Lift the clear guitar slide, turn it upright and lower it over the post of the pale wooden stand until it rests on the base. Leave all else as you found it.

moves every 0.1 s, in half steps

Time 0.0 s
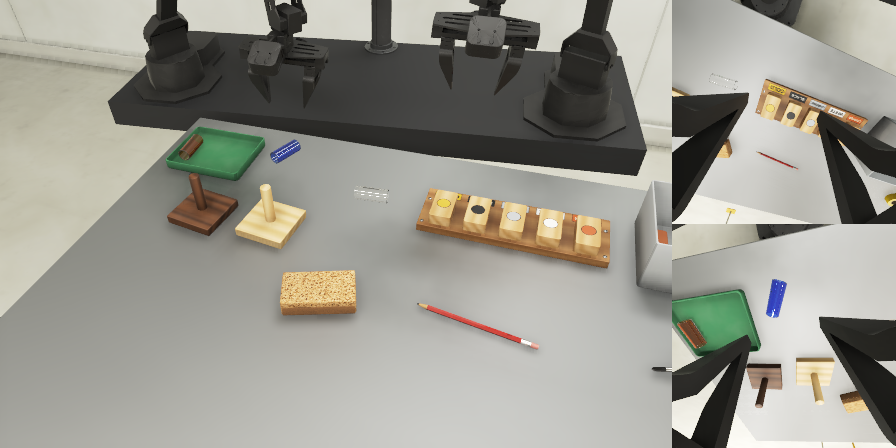C541 R471629480499600501597501475066 L548611449501600501597499475066

R501478498495500496500 L500486500497500503500
R512488485496512492500
R530506464495530485500
R552520436496554475500
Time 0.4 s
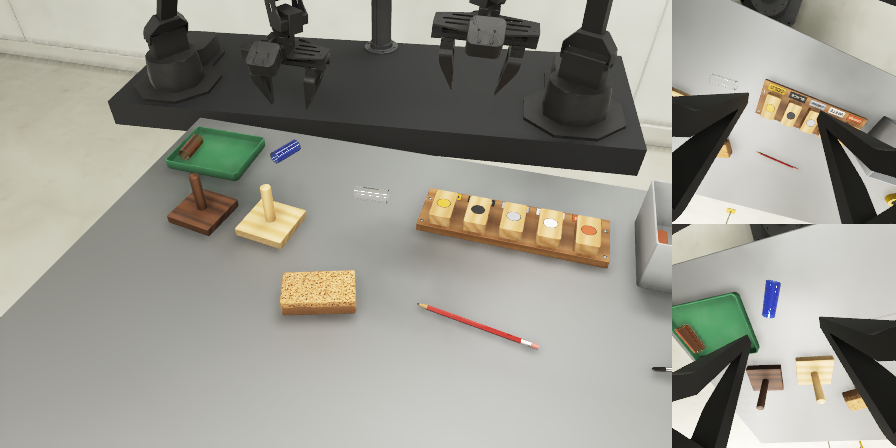C541 R473629478502600500594498467066 L548611449501600501597499475066

R570530414497574467500
R580528405499588460500
R586526401501594454500
R589524402506596451500
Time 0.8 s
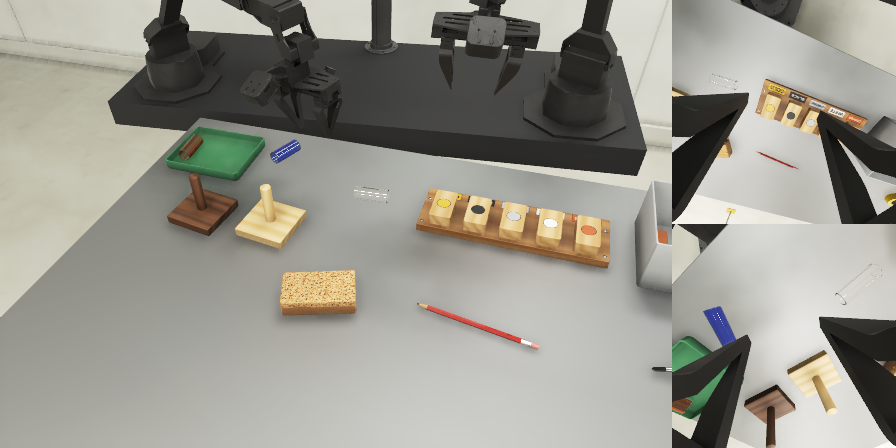C541 R485636465521598496567483428066 L548611449501600501597499475066

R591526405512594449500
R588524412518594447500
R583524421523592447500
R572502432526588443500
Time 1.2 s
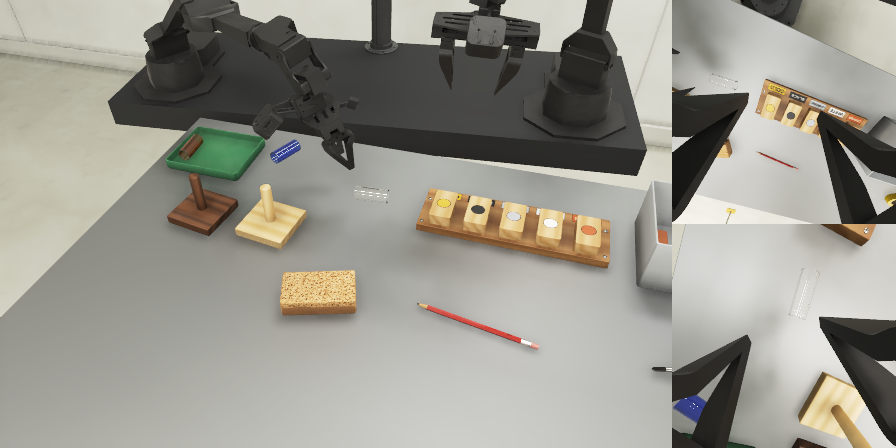C541 R498643453542590491517482403066 L548611449501600501597499475066

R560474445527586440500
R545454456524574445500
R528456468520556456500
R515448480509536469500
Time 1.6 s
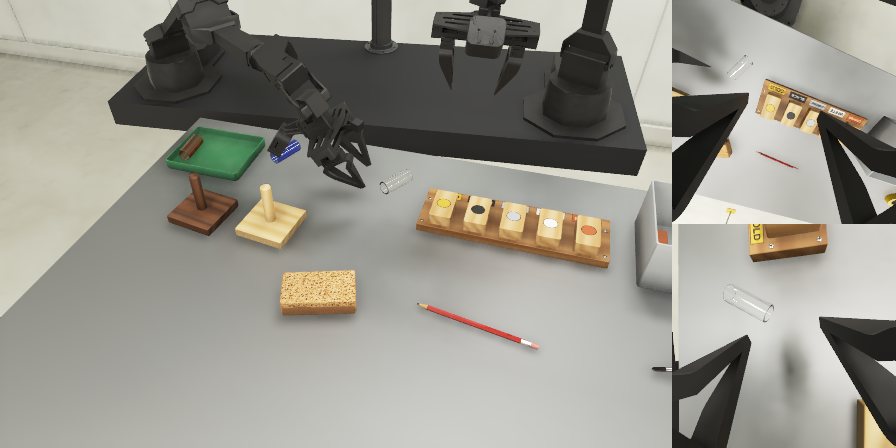C541 R504646448558581486477500403066 L548611449501600501597499475066

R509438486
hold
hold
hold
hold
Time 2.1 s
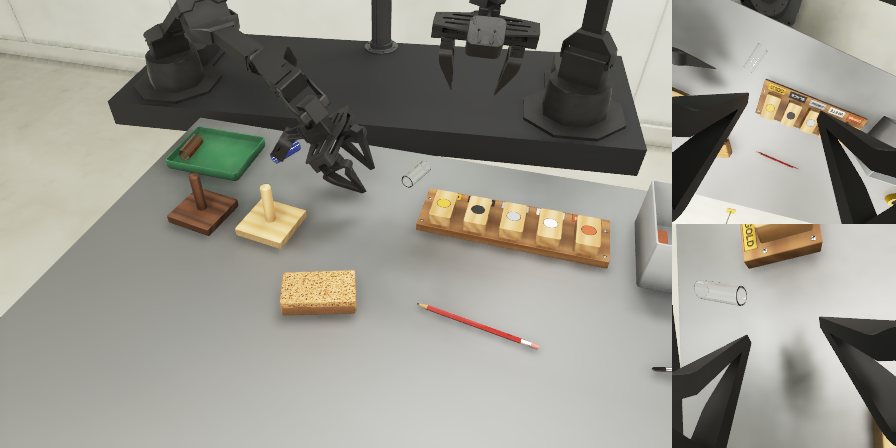C541 R505648447559579485472503404066 L548611449501600501597499475066

R497416503 L495490507492526506500
R493408514 L492498512487552508500
R484396528 L483510517482588510500
R476386538 L478514520477610511500
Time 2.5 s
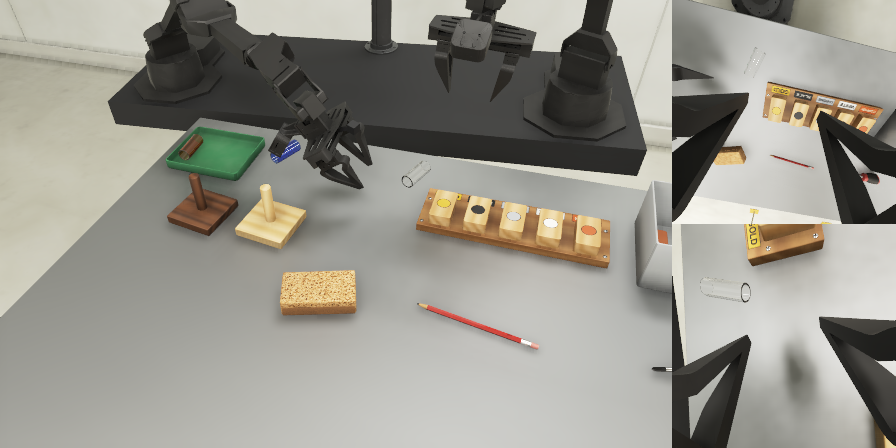C541 R503646449559579485472503404066 L547614449500600498589499454066

R465382551 L476518521473624510500
R456382559 L473522522472630507500
R445384567 L471524522471632505500
R433388570 L469526521468632501500
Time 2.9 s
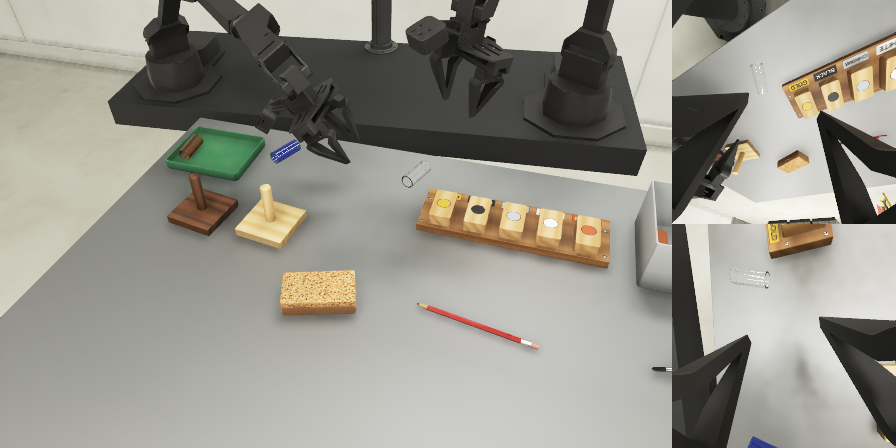C541 R497638458560579485472503404066 L543621452494599490538493408066

R423396568 L469526521466630499500
R415402568 L469526521463630496500
R411410566492502493500 L470528519462630493500
R409418566 L470532519461628491500
